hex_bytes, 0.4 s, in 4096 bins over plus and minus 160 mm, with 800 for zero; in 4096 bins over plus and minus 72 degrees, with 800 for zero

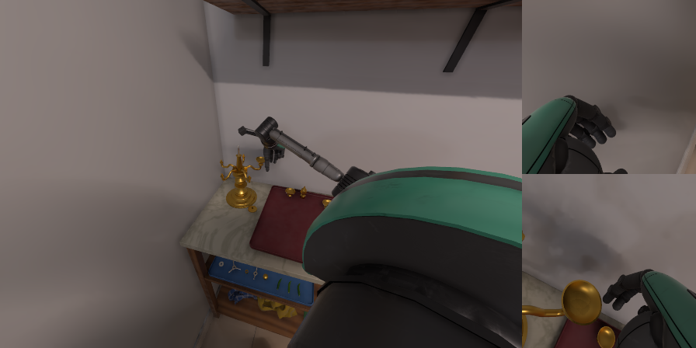R 48 406 658, 1 100 -3, 37 2 93, 60, tips 15 9 124, 24 85 126, 6 85 126, -10 41 66, -21 39 59. L -346 616 -73, -1 100 -5, 68 -3 -73, 39, tips 15 -20 124, 21 -74 125, 4 -74 126, -12 -75 122, -28 -76 109. Base. Head -46 34. Camera 603, 1 57 82, 100 -1 0

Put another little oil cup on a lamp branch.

6DB7F5A247F680B7865DA800800800800800800800800800800800800800800800800800800800800800982800800800800800800800800800800800800800800800800800800800800
